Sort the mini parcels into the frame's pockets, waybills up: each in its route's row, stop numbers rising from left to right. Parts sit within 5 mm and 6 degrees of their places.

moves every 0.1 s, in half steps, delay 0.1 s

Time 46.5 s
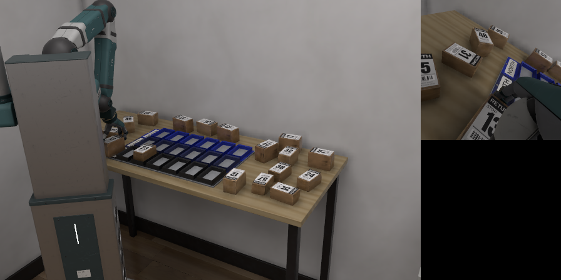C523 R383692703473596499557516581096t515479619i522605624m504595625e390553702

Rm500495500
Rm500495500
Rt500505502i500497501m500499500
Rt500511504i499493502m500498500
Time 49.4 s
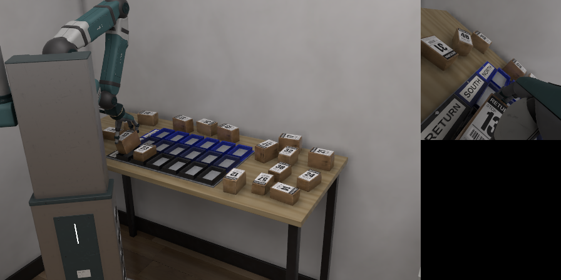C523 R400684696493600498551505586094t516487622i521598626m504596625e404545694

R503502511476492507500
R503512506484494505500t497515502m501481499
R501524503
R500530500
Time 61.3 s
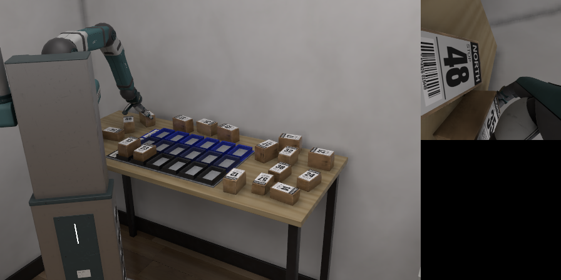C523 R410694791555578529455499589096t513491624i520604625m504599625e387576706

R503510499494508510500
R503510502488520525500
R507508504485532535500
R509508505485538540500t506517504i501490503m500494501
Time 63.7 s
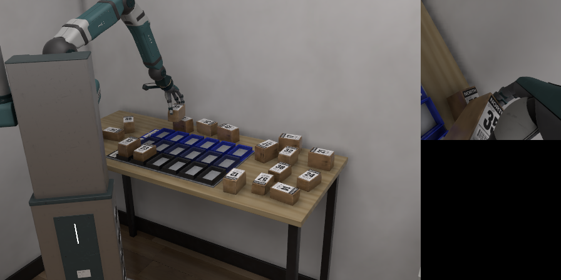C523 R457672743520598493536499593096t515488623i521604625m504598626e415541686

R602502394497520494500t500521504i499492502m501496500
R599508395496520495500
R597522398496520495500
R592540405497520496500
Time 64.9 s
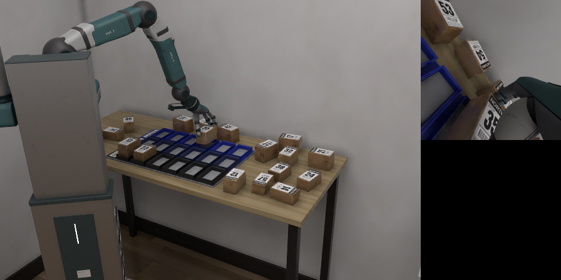C523 R487685711523596485555500583096t515489623i521604625m504598626e434553672

R503520502
R502524501
R498526499
R499524502t500515504i500494502m500497500
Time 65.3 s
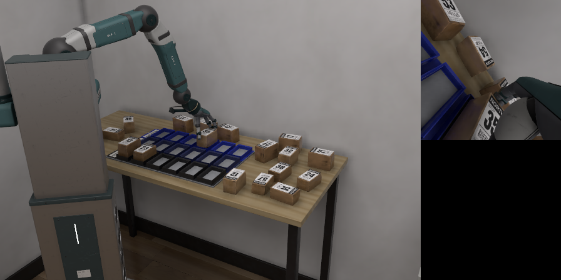C523 R488691712522597485556500583096t515489623i521604625m504598626e435558673

R500514500t500505502i500498501m500499500
R500504500t500499500i500501500m500501500
R500498500t500497499i500503499m500503500
Rt500496499i500505498m500504500
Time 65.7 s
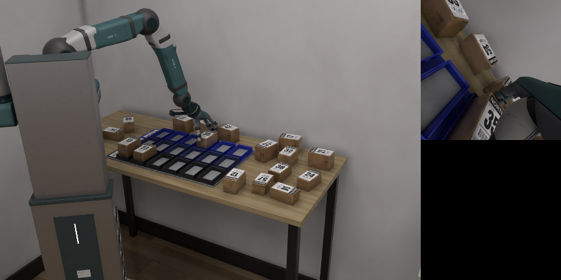C523 R487692712522596485556500583096t515487623i521606624m504600625e436559673

hold
R500498500i500501500m500502500
Rt500501501i500499501m500504500
Rt501502501
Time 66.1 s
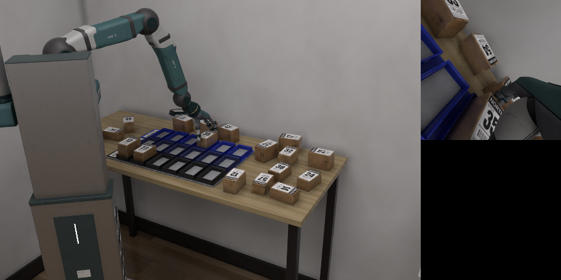C523 R488692712522596485556500583096t515484622i521608623m504604626e436559673

R500496500t501502501
R502474501
R511454509501502503500t500507502i500495501m500494500
R543454530501510510500t500513502i500489501m500488500
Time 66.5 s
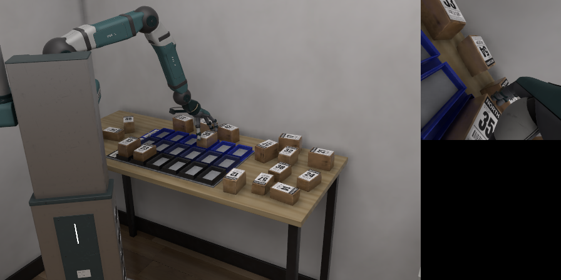C523 R488687712521597485556500583096t516488623i521603625m504605626e435555673

R578468557504518518500
R599486573504522523500t500506500i500499499m500496500
R596500574502522522500t499501500i500502499
R577510559503518515500t500504501i500498501m500498500
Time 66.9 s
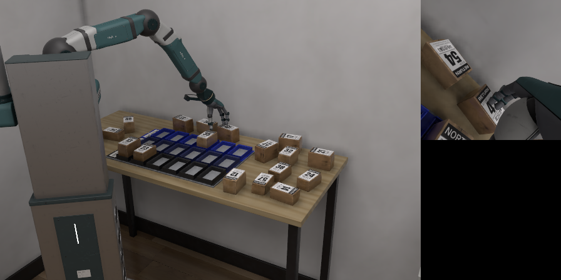C523 R506684726505599485567508574082t515499624i521596625m504596626e437565673

R551516540501512510500t500501500i500498500m500498500
R528514520503506504500t500506501i500497501
Rt500511501i500495501m500498500
R502500501t500516500i500491501m500496500
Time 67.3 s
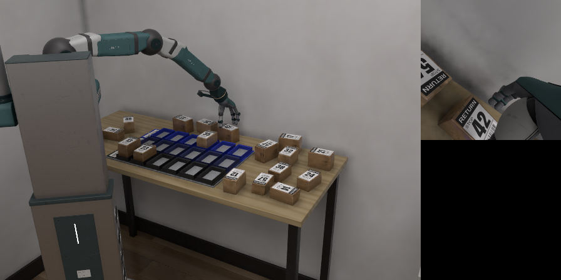C523 R513686731499599486571511570073t515505626i521592627m504593626e438578673

R498500499500500500500m500496500
Rt500489499i500505499m500502500
hold
hold
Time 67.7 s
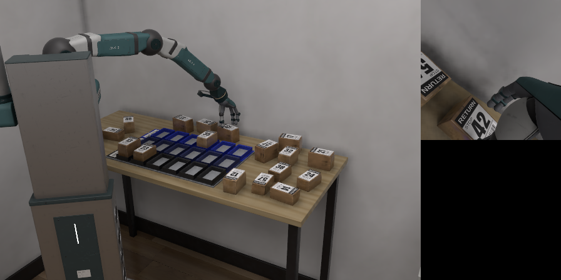C523 R512686731499599486571511570073t515504625i521592626m504593626e438578673

Ri500502499
hold
hold
R500502500
R500506500
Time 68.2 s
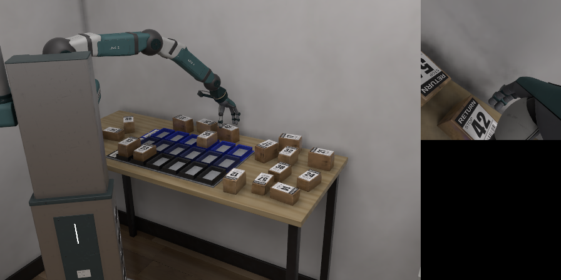C523 R512686731499599486571511570079t515500625i521594625m504594626e438578673

R500510500
R500512500
R500512500t500503500i500495500m500495500
R499510502
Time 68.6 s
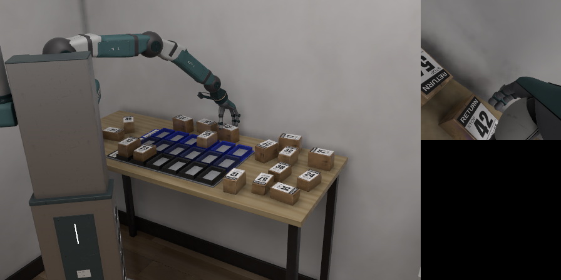C523 R512688731499599486571511570077t515500625i521592625m504593626e437581673

R499512502t500503500i500495500m500495500
R500512500t500503500i500495500m500495500
R500512500t500503500i500495500m500495500
R500510500t500503500i500495500m500495500
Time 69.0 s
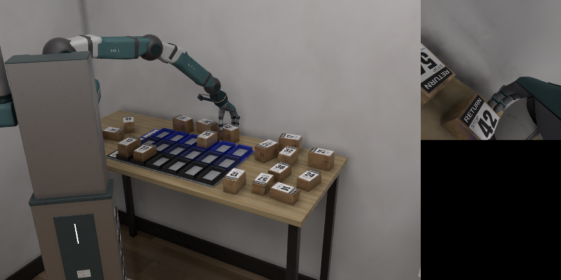C523 R512691731499599486571511570066t516504625i521585625m504586626e437584673

R498512499t500503500i500495500m500495500
R500512500t500503500i500495500m500495500
R500508500t500503500i500495500m500495500
Rt500503500i500501500m500495500
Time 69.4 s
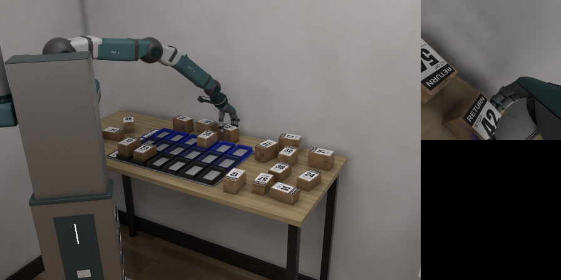C523 R512693731499599486571511570057t516508625i521580625m505580626e437586673

Rt500504500m500495500
R500500500m500499500
Rt500501500i500498500m500499500
Rt500507500i500493500m500497499
Rt500514499i500490499m500494498
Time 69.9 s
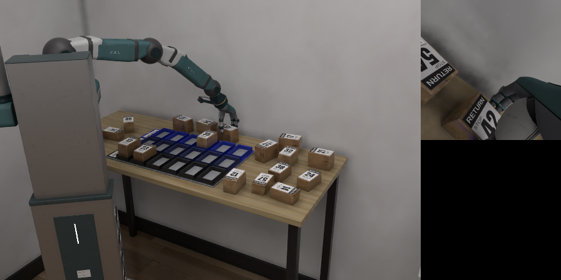C523 R512693731499599486571511570055t516509625i521580625m505578626e437586673

R501502498505508503500t500516498i500491499
R504504497511526509500t500517498i500490499m500492499
R505506496519542515500t501516498m500492499
R503506495523550517500
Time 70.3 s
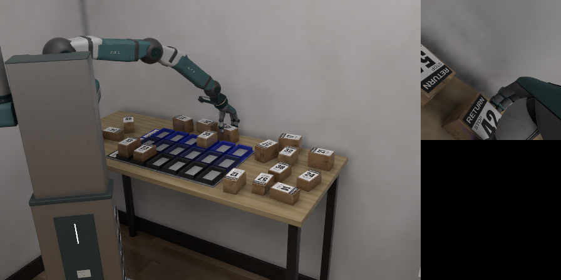C523 R513693731494599491578510562050t514511624i521577625m504577625e437587673

R502506492525552516500
R502506492529554514500
R500506491533554511500
R498506492534552509500t504517498
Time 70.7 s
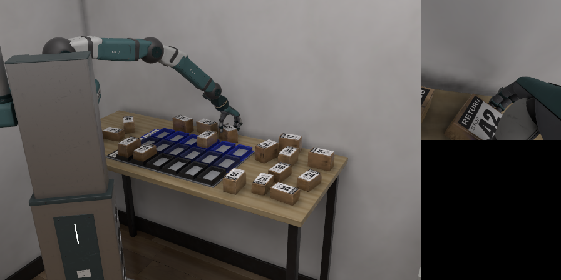C523 R513693731485598515594510532050t514511624i521576626m505577625e439584671

R496506491535550508500
R498506492538548505500
R496506491540544502500
R494506490541540500500
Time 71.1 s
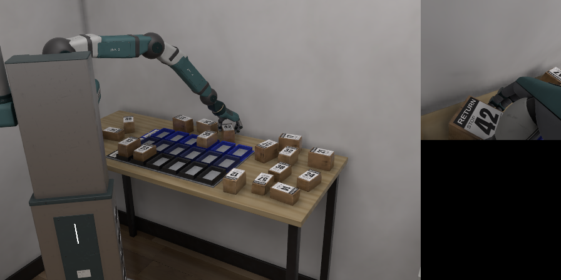C523 R513694730491589544600510501050t516511624i521576626m505577625e440580671

R495502493532530500500
R497494498518514501500
R499474502
R499448502
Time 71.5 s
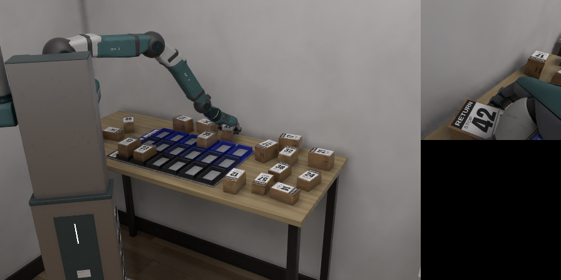C523 R513693730500580560598511486050t517511624i521576626m504577626e440578670

R495422493500500500500
R488400477499502502500
R475408450498506503500t500517498
R459438413497508505500
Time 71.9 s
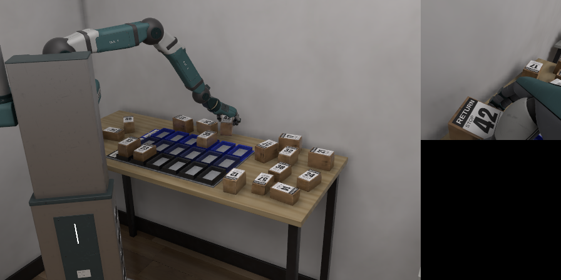C523 R511676727501580560598511484050t517511624i521576626m504577626e439558668

R447472386494512506500
R443490379495512509500
R443496377495514509500
R441498376495516509500
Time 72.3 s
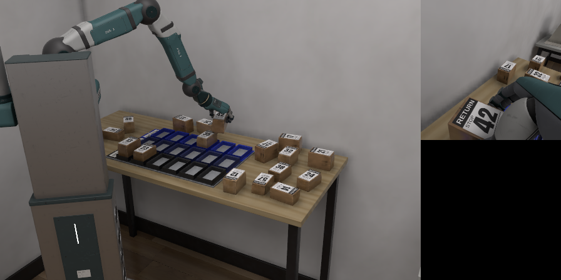C523 R501670704502582558596515476050t517511624i521576626m504577626e439544659

R441500376495516509500
R442502374494518510500t499517498
R443504372495520509500
R444508373495522509500
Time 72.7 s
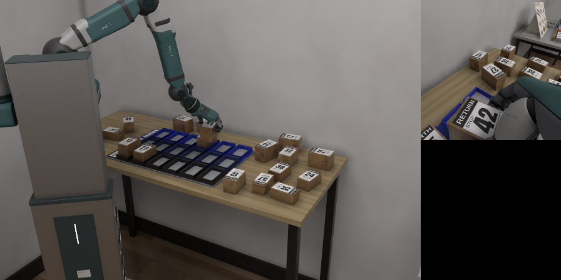C523 R489670678504583555591519464050t516511624i521576626m504577626e440536648

R444520378497522510500
R447538381497524510500
R456552402498520508500
R473560437498512503500
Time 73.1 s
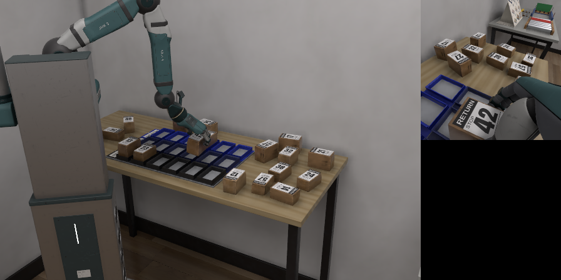C523 R478675654508585552583524449050t515511624i521576626m504577626e444539637

R487550470499506502500
R495526488
hold
hold
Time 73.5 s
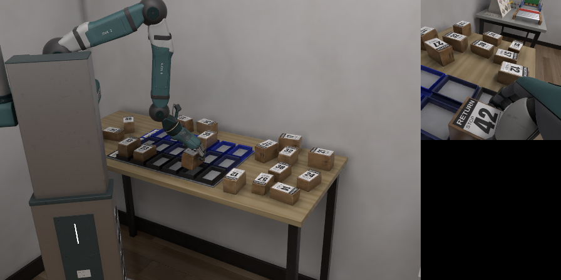C523 R476683649509585552580524446050t515511624i521576626m504577626e447545635

hold
hold
R505504496497498501500
R508510493496498503500
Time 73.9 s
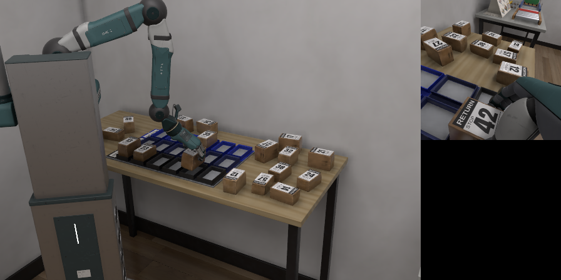C523 R476683648509585551580524446050t515511624i521576626m504577626e447545635

R506518497
R503526499
R500530500
R500530500t500512499i499494499m500493498
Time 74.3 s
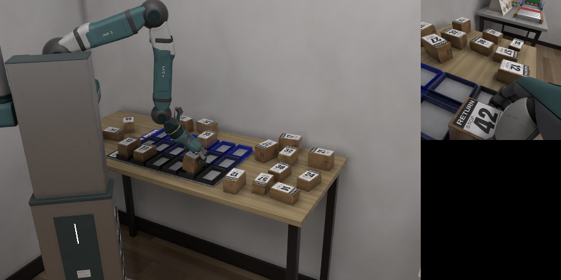C523 R477688648508586550581524446050t515511624i521576626m504577626e449550634

R500518500t500504500i500498500m500498500
R500504500t500499500i500501500m500501500
R498498499t500498500i500504500m500504500
R497496501t500496500i500505500m500505500
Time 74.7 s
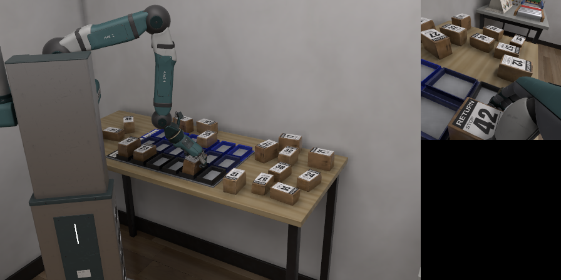C523 R477691648508586550581524446053t515509624i521577626m504578626e450552635

R497494501t500487500i500516500m500515500
R498494503t500490500i500513500
R498494503500498500500m500508499
R496494503t500501500
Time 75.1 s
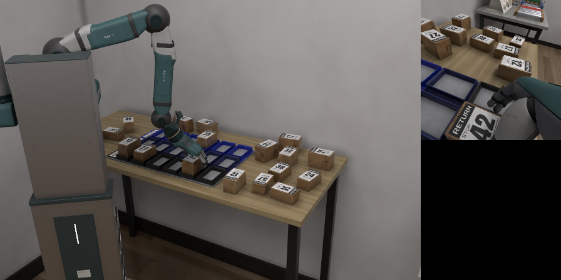C523 R477690648508586550581524446079t515498624i521591626m504592626e449551635

Rt500503500
hold
hold
hold
R497474505498496499500
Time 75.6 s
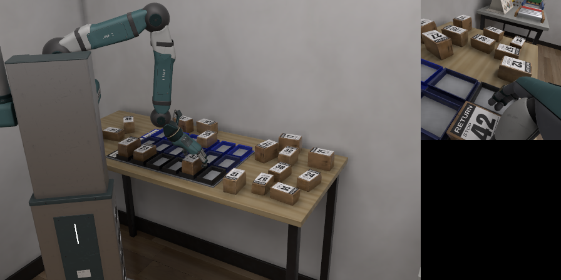C523 R476689648507586550581524447077t515501624i521592626m504593625e449550635

R493446512497490498500t500494500i500507500m500506500
R481426538489472496500t500484498i500517497m500517499
R470424563481452494500t500485497
R462438584475438491500t500491497m500509498
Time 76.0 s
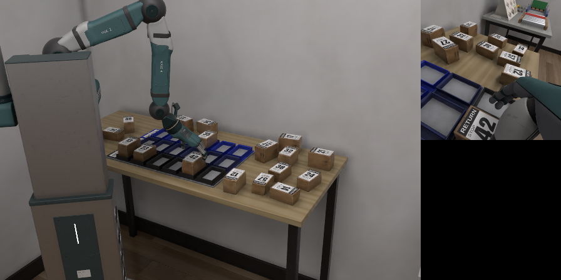C523 R473678653503589546588519457096t515490623i521605624m504604625e443537639

R458458593474432490500i500502499
R454474596475430488500
R454484596476430486500
R451488596476430486500
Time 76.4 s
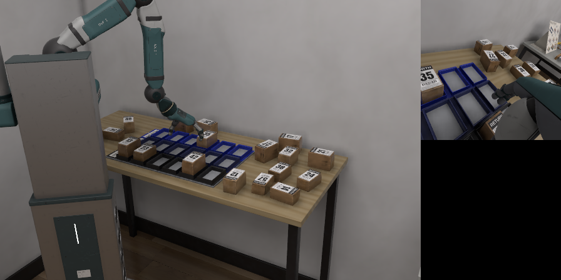C523 R465670669493596527600507500096t515485621i521609623m504609624e435530651

R451492592476434485500
R460498576482446488500
R469504556487460490500
R482506533494478494500
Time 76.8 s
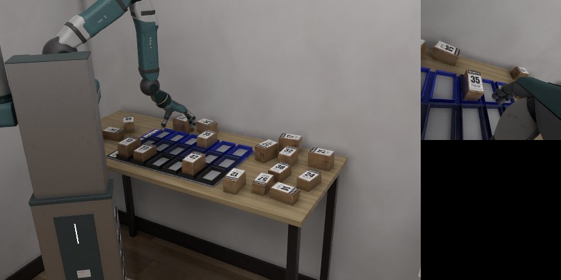C523 R457669685495599509591501541096t515485621i521609623m504609623e428529662

hold
hold
hold
hold
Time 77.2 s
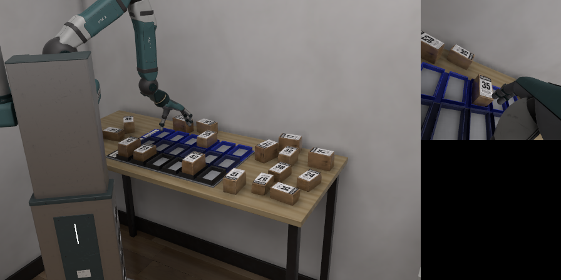C523 R455670687496600507588500547096t515485621i521609623m504609623e428529663

hold
B497500500
B490500500
B479500500
B467500501
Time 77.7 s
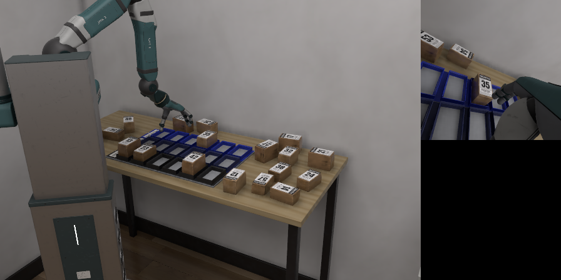C523 R455670684496600507588500547096t515485621i521609623m504609623e428529659

B455500501
B447500501
B440500500
B435500501
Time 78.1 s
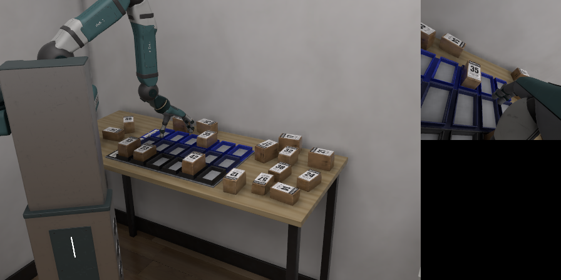C523 R458670663496600507588500547096t515485621i521609623m504609623e431529639

B431500501
B430500501
B430500500
B434500500
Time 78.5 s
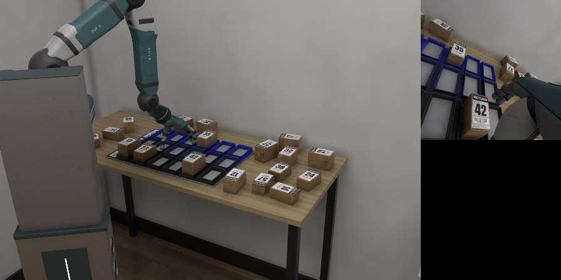C523 R461670635496600507588500547096t515485621i521609623m504609623e434529610

B440500501
B447500501
B455500501
B466500500
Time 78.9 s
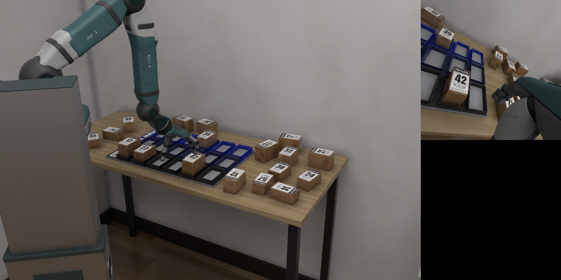C523 R464669612496600507588500547096t515485621i521609623m504609623e436529588

B477500500
B489500500
B499500496
B505500488
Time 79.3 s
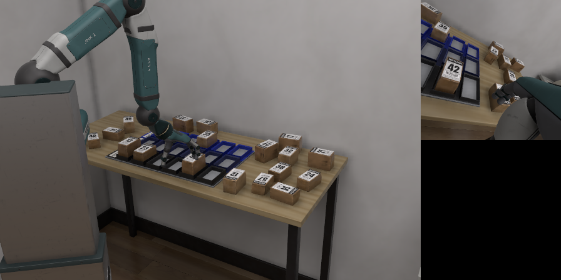C523 R464669606496600507588500547096t515485621i521609623m504609623e437529582

B509500478
R501500498 B512500467
B516499458
R502500501 B519499449
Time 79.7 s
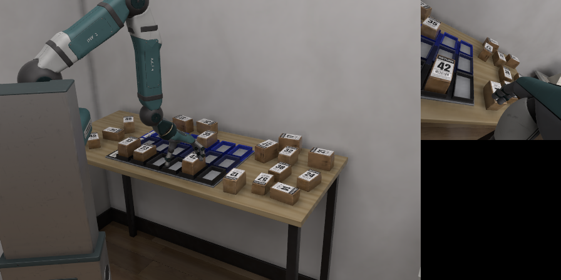C523 R471670603497600507592500539096t515485621i521609623m504609623e442529582

R502500501 B522499442
B525498434
B527498428
B529498424
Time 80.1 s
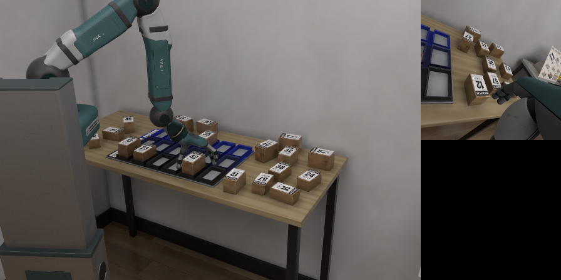C523 R483669595498600508598500522096t515485621i521609623m504609623e450529579

R500500500 B531498421
B532497416
R501500498 B532497414
B532497416
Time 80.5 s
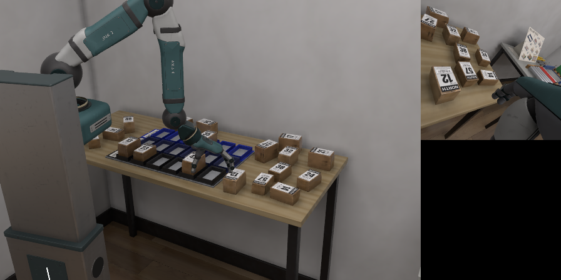C523 R496669582500600508600500498096t515485621i521609623m504609623e460529574

B532497418
B532497419
B530498422
B528498427
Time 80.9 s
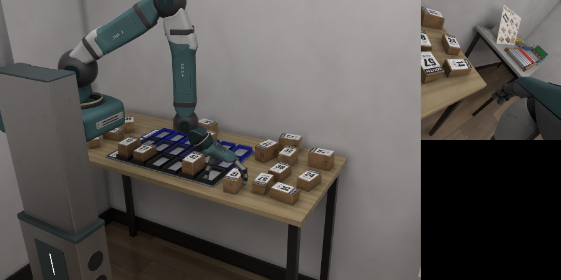C523 R506670566502600508597500474096t515485621i521609623m504609623e469529567

B526498432
B524498438
B521499446
R500500500 B517499454
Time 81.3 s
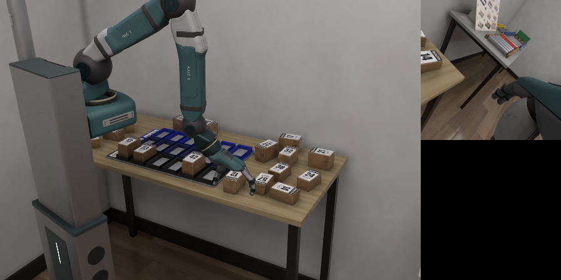C523 R511670553503600507590500457096t515485621i521609623m504609623e475529560

R500500500 B514499463
B510499472
B506499483
R499500502 B503499492
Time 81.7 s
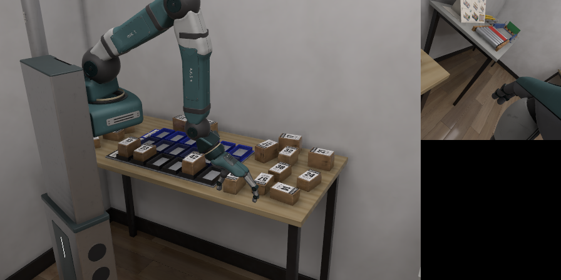C523 R512670547504600507587500450096t515485621i521609623m504609623e477529557

R499498502
hold
hold
hold
R511502525496488500500t500501500i500498500 B500500500
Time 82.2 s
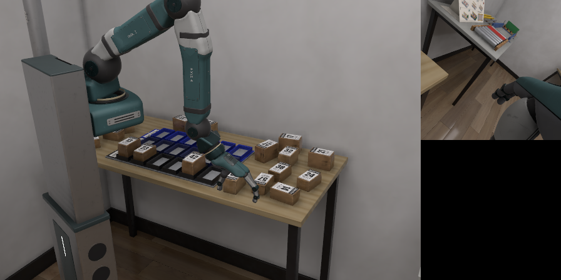C523 R512669547504600507586500450096t515485621i521609623m504609623e477529557

R528506552491472500500t500506502i500495502m500498501
R543512583486458501500t500501501i500499501m500499500
R554516605483448502500t500506501i500496501m500498500
R557518616481444501500t500497499i500502499m500501500
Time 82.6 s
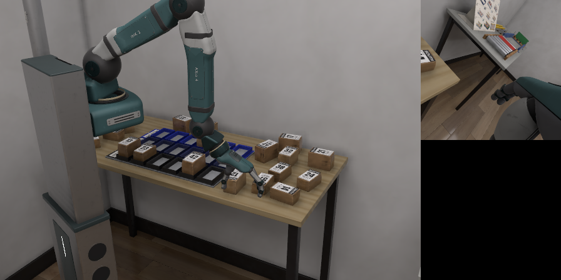C523 R518671558503600500595498470096t515488622i521606624m504608624e482532567

R559518620482444499500
R559520624481444497500
R559520624481444497500
R557520623481446497500
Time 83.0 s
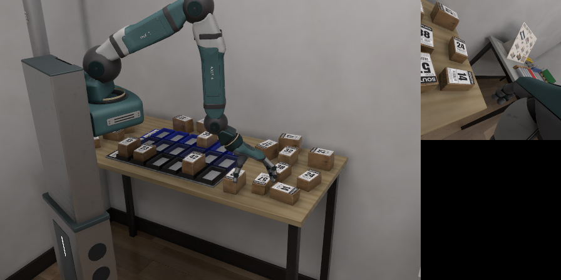C523 R531675581506599488599496510096t515486622i521608623m504609624e488537583

R557518623481448494500
R556518625482450492500
R556520625482452492500
R556522622483454490500
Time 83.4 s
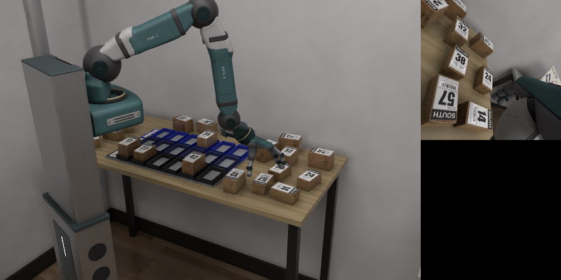C523 R543679605516596478589496546096t515485621i521608623m504609624e490544599

R555526620483456490500
R551534618483458490500
R547542609484462491500
R535550581489474491500
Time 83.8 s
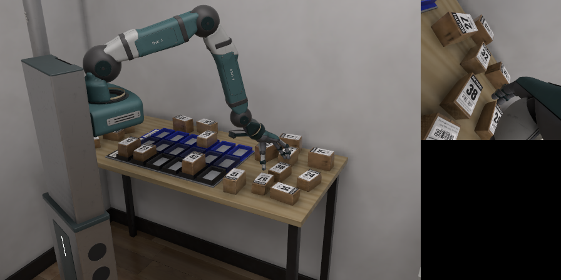C523 R555685628529592472571499571096t515485621i521608623m504609624e491555611

R520548550494484494500
R507532524
hold
hold
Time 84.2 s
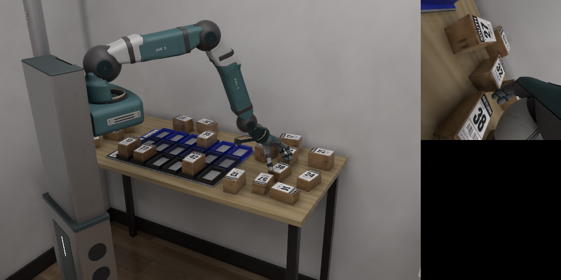C523 R559693637535589471563500578096t515485621i521608623m504609624e491563615

hold
hold
hold
R500502500
R500506500
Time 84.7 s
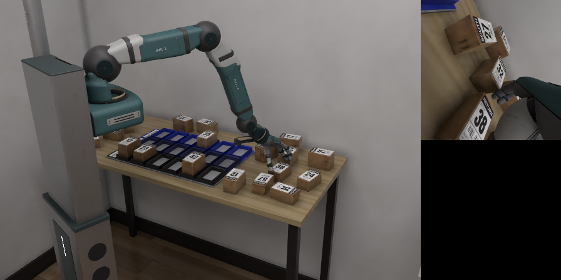C523 R559693637535589472563500578096t515485621i521608623m504609624e491563615

R500510500
R502512501
R502512501
R500516500
